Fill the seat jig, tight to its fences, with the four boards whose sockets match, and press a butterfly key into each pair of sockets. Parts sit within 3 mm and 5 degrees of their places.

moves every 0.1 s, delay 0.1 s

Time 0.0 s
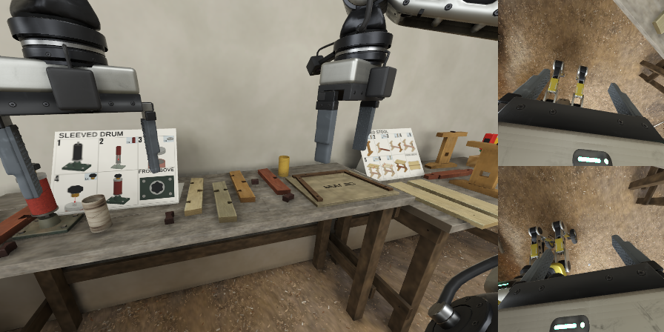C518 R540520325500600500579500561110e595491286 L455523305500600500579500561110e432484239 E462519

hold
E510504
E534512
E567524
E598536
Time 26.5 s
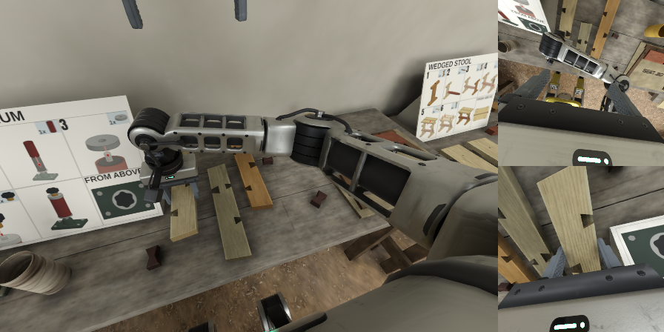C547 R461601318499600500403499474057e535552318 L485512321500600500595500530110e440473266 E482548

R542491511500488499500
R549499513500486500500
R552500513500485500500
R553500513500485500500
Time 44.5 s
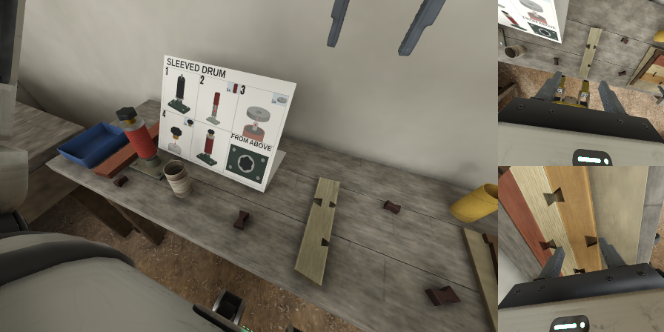C547 R661597240509597521458523412066e616522172 L533520319500600500591500458070e460475307 E524548

R487463499495500502500 L457520526e460510512
R480475501496500502500 L458520526e461511510
R468481503496500502500 L458519525e463512509
R458481505496500502500 L457519525e463514507
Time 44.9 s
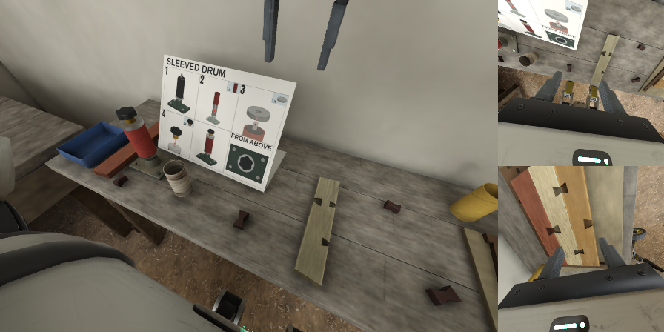C547 R656583240507599515457517411066e615521170 L517527329500600500591500458070e447478311 E524548

R453479509497500502500 L456520524e464516504
R452479512497500502500 L457520524e466517502
R452479514496500502500 L457519523500501501500e467517501
R453479518496500502500 L456519523e468518499
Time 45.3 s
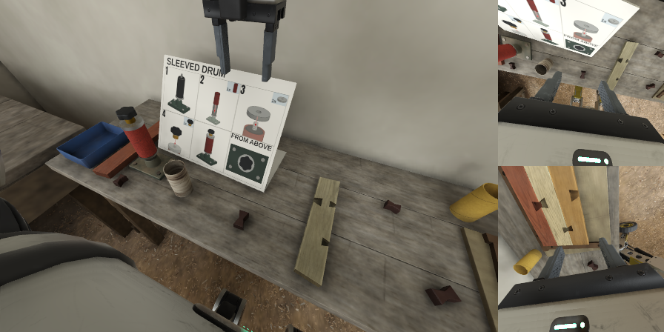C547 R634573244505599509457510410066e615521170 L496537342500600500591500458070e427487314 E524548

R454479521497500502500 L456520523e469519497
R456480523497500502500 L456520522500500500500
R457480526497500502500 L456520521e471526498
R459480529497500502500 L455520521
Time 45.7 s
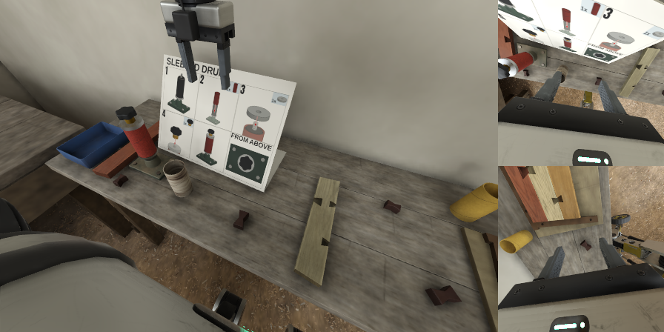C547 R614563254503600504457505410066e623528185 L476546352500600500590500457070e414497313 E524548

R461480531497499502500e515514562 L455520521
R463481531e508503562 L455520520
R470484527498500501500e503493549 L455519519e480525494
R479489520e500488533 L454520519e483525495
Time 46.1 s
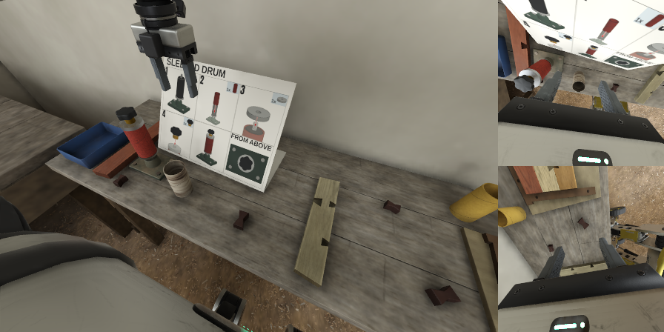C547 R597555267501600501457501410066e627530211 L456555361500600500590500457070e404507310 E524548

R489496511e499490515 L454520518e486517493
R496501503e500495501 L454519517
R500502500 L454518517
L454520517e493517498
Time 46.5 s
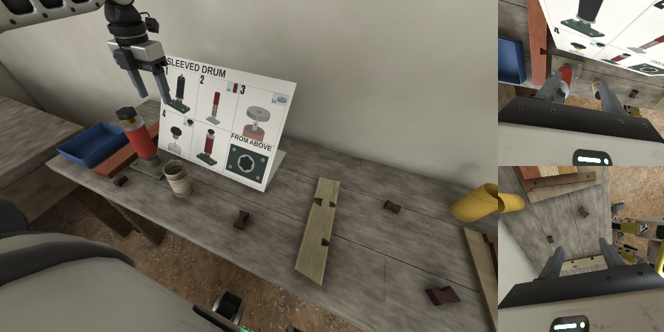C547 R593553271500600500457500410066e627527215 L436564369500600500590499457070e398514307 E524548

L454520517e495514498
L454520515500501501500
L458519514
L463521512
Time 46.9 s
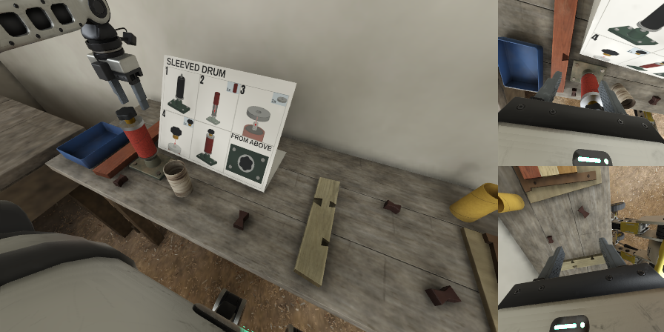C547 R593554271500600500457500410066e627527214 L418571375500600499590500457070e397518307 E524548

L473531509
L483543506
L490550503
L495550501
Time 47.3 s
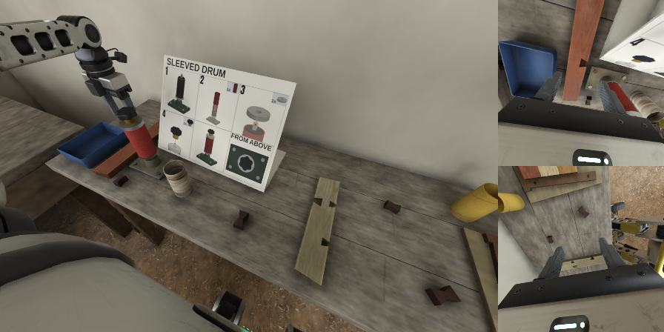C547 R593553271500600500457500410066e627527214 L405588380500600499590500457070e399524309 E524548

L499542501
L500531501
L500517500
L501507500
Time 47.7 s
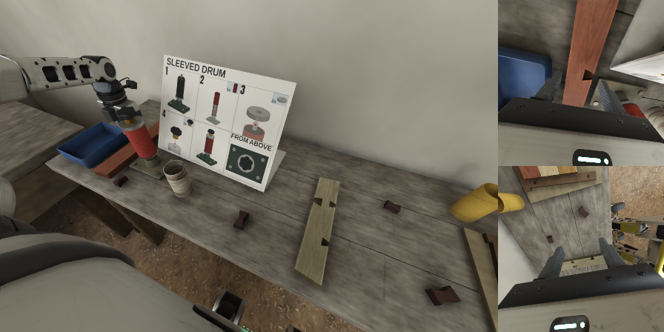C547 R593554271500600500457500410066e627527214 L404605380499600499590500457070e401528312 E524548

hold
hold
hold
L498504501
